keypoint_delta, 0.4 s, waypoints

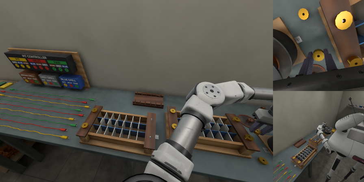R 593 471 273, 0 100 0, -93 0 38, 29. Base. Camera 1410, 0 63 78, 100 0 0

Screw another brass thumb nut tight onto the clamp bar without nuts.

R446442510473500515524499487 B500499500
